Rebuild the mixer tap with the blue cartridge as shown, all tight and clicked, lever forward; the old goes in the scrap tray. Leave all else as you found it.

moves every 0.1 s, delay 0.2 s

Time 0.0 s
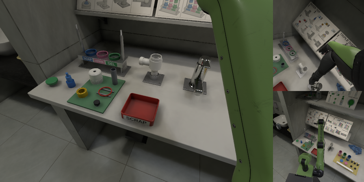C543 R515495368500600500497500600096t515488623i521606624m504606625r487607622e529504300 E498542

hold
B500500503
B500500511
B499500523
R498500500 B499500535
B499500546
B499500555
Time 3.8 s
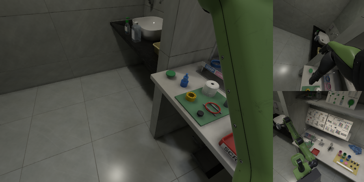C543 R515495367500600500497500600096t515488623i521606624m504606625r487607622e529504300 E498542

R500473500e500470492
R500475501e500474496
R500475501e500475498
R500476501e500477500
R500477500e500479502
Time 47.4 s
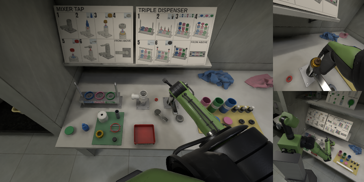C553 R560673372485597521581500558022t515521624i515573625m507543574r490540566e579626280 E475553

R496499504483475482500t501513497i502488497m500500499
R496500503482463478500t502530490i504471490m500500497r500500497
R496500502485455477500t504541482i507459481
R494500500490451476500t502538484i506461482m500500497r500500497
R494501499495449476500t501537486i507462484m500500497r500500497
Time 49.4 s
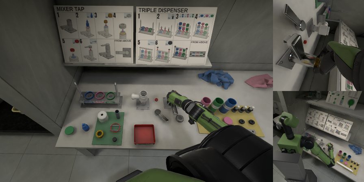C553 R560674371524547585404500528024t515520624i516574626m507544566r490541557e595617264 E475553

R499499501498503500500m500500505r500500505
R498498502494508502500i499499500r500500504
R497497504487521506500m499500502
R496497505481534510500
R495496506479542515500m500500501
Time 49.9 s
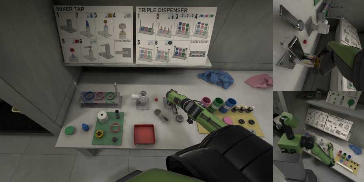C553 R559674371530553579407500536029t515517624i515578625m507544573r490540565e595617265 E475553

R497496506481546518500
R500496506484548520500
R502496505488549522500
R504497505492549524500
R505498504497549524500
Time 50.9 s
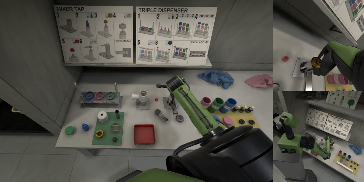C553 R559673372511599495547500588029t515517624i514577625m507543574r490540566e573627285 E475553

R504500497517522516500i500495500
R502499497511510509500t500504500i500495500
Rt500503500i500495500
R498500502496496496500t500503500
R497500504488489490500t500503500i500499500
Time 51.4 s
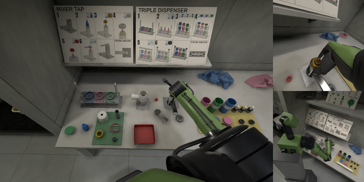C553 R560673372485597521581500558022t515521624i515572626m507543574r490540566e578626280 E475553

R496500504483476483500t500505500i501493499
R495500504482463479500t501513497i502484496m500500497r500500498
R496500502485455477500t502521494i504476493r500500497
R495501500489451477500t501520494m500500497
R495501498495450476500t501520494m500500497r500500497
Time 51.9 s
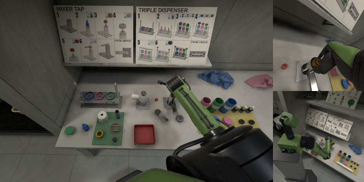C553 R560673372508600496552499586019t516523624i514570625m507543572r490540565e574627284 E475553

R494502497499450476500t498520495m500500497r500500497
R495502495503450476500m500500497
R496503494508451476500t498519495m500500497r500500497
R498503493512451477500t499518495i502479494m500500497
R500504492516451479500t499517496i502480495m500500497r500501497
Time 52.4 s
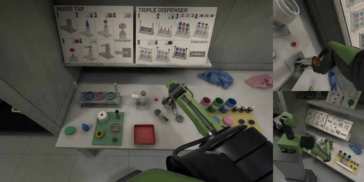C553 R559673372549584524457499590018t516524624i515570626m507544567r490540560e581626275 E475553

R502505493519454483500t499516496i502481495m500500497
R504505494522457486500t500515497i503483496m500501498
R504504494519467490500t500508498i501492498m500501500
R503502496512481495500t501501500i500501500m500500502r500499501
R502501498505493498500t501499500i500501500
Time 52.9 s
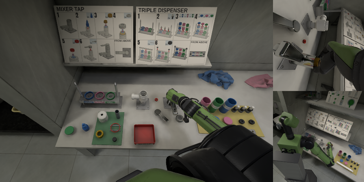C553 R559674372532554578407500538019t515523624i515569626m507544564r490541557e593618266 E475553

Rt500497500i500502500
R500500499500500500500t500496500i500503500
Rt500494500i500506500m500499502r500500502
Rt500496500m500499505r500500505
Rt500498500i501502500m500500506r500500505
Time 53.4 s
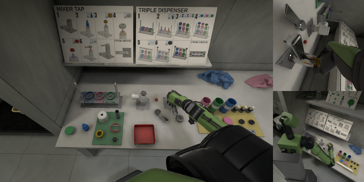C553 R560674371524547585404500528025t515519624i514574626m507544566r490540558e595617264 E475553

Rm500501505r500500505
R499499501498503501500m500501504
R499499501495507502500r500500502
R497498504488518505500
R496497505482531509500r500500501
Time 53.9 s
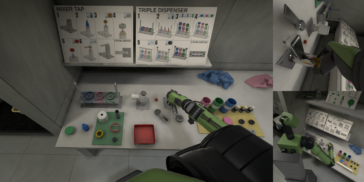C553 R559674371526549583405500530029t515516624i515577626m507544573r490540565e595617264 E475553

R496495505480541514500
R498495505481545517500
R499496506483548520500
R501497506487549522500
R503498505491549523500
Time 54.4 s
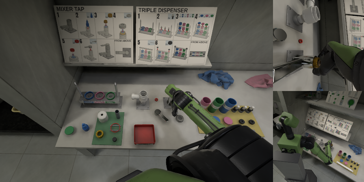C553 R559673372550578537442499581029t515516624i515577626m507544574r490540566e587623270 E475553

R505498504496549524500
R506498503501550523500
R506499501505549523500m499500501
R505499499510548523500
R506500497515547524500
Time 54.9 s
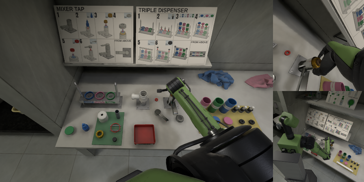C553 R559673373522597494527499596029t515516624i515577626m507544574r490540566e575627283 E475553

R506500496517538521500t500505500i500494499
R504500497517525517500
R502500498513512511500t500505500i500494500
R501500498506505505500t500504500i500496500
R499500500498498498500t500504500i500496500
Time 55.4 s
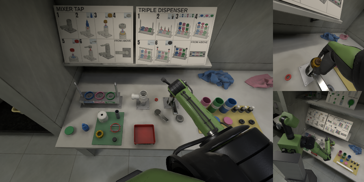C553 R560673372487598518580500560023t515520624i515572625m506544574r490540566e577626281 E475553

R498499503489490491500t499500500i500499500
R497499504484479484500t500508498i501491498m500500499r500500499
R496500504482466479500t501516496i502482495m501500497r500500497
R495500503484456477500t501522494i503477493
R495500501488452476500m500500497r500500497
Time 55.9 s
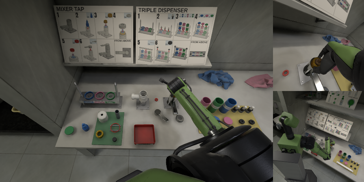C553 R560673372498600503567499574020t516523624i515571625m506544574r490540565e575627283 E475553

R495501499493450476500t500522494i503477493m500500497r500500497
R494501497498449476500m500500497
R494502495503450476500m500500497r500500497
R496502494507450476500
R498503493511451477500i504477493m500500497r500501497
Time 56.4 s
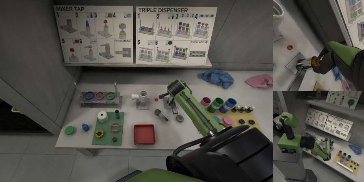C553 R560673372541591506486499599018t517524624i514570625m507544569r490540561e576627280 E475553

R499504492515451479500
R501504493519453482500t499521494m500500497r500501498
R503505493521456485500
R503504493520464489500t500513497i502487497
R503503495513479494500t500502500i500498500m500500501r500500501
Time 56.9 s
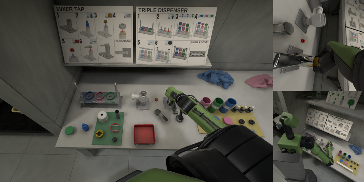C553 R559674372541562566415500553018t516524624i515569625m507544565r490541557e590621267 E475553

R501501497506491498500t501499500i500501500
Rt501497500i500502500
Rt501497500i501503500
R500500500500500500500t500495500i500504500m500500502r500499501
Ri500504500m500500505r500499504
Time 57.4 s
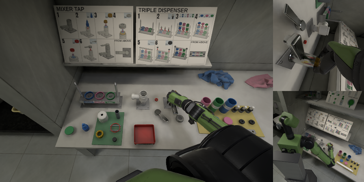C553 R559674371524547585404500528022t516521624i514573626m507544565r490541558e596617264 E475553

Ri500502500m500500506r500499506
R500500501499502501500m500500506r500500506
R499499501496505501500r500500504
R498498502491513503500m500500503
R497497504484526508500r500500501
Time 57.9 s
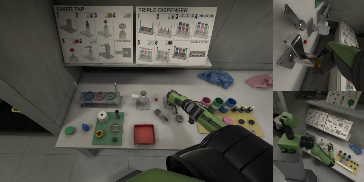C553 R560674371526548584404500529028t515517624i515577626m507544572r490540564e595617264 E475553

R495496505480537512500
R495495506480544516500
R498496506482547519500
R501496506486549522500
R503497505490549523500
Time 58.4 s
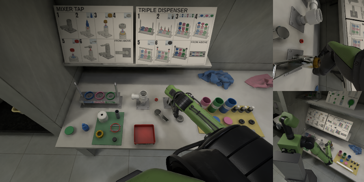C553 R559673372550579536443499582028t515517624i515577626m507544574r490540566e584625272 E475553

R504497505494549523500
R505498503498549523500
R506498502503550523500
R506499500508549523500
R506500498514547523500
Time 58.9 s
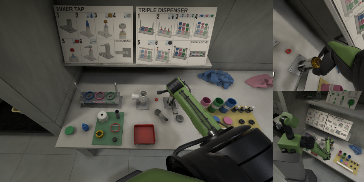C553 R559673372521598494529500596028t515517624i515577626m507544574r490540566e574627284 E475553

R506500496517543523500t500505500i500494500
R505500496517531519500
R503500497515517514500t500505500i500494500
R501500498509507507500t500504500i500496500
R500500500501501501500t500504500i500499500
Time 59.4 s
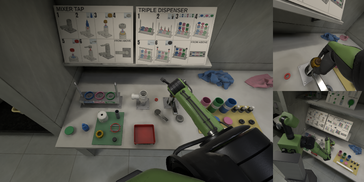C553 R560673372488598516579500561022t515521624i515572626m507544574r490540566e576626282 E475553

R498500502492493493500t500504499i501493498
R497499504486484487500t501512497i502485496m500500497r500500498
R496499504482471481500t501520494i503477493r500500497
R495499503483460478500t501519495i503478494m500500497
R494500502487453477500t500521494i504476493m500500497r500500497
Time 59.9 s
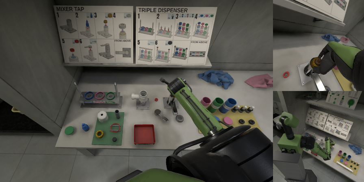C553 R560673372495600506572499570019t516523624i515570625m507544573r490540565e576626282 E475553

R493500500491450476500t499517496i503480495m500500497r500500497
R494501498496449476500t498510498i502487497m500500497
R494502496501449476500t498507499i502489498m500500497r500501497
R495502494505450476500t498509498i502488497m500500497
R497503493509451476500t499511498i503486497m500500497r500501497
